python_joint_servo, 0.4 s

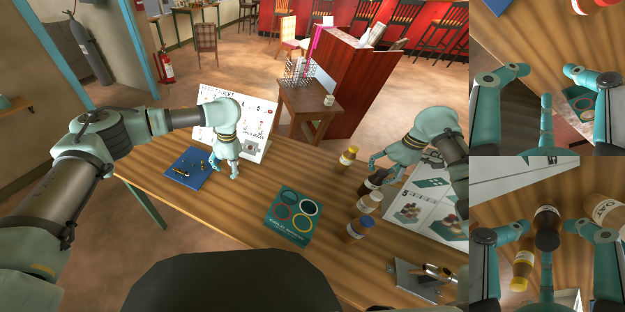R joints 48 58 -29 62 103 -124 -71, 485 -594 997, -1 0 -100, -24 97 0, 53, tips 0 -34 146, 30 17 147, -30 17 147. L joints 85 10 -93 83 117 -103 -112, 517 -10 1030, 0 -1 -100, 79 -61 0, 52, tips 0 34 147, 30 -17 147, -30 -17 147. Torso joints 500. Base. Camera 107 -8 1535, 68 -4 -73, -6 -100 0
right.servo_j([0.840, 1.005, -0.500, 1.077, 1.795, -2.163, -1.235])
right.gripper.move(0.053)
right.move_thumb(0.000, -0.034, 0.146)
right.move_index(0.030, 0.017, 0.147)
right.move_middle(-0.030, 0.017, 0.147)
left.servo_j([1.484, 0.176, -1.619, 1.453, 2.050, -1.798, -1.953])
left.gripper.move(0.052)
left.move_thumb(0.000, 0.034, 0.147)
left.move_index(0.030, -0.017, 0.147)
left.move_middle(-0.030, -0.017, 0.147)
torso.move(0.500)
base.move(0.000, 0.000, 0.000)

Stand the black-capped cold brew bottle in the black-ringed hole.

right.servo_j([0.839, 1.005, -0.499, 1.078, 1.793, -2.160, -1.237])
right.gripper.move(0.027)
right.move_thumb(0.000, -0.020, 0.146)
right.move_index(0.018, 0.010, 0.147)
right.move_middle(-0.017, 0.010, 0.147)
left.gripper.move(0.053)
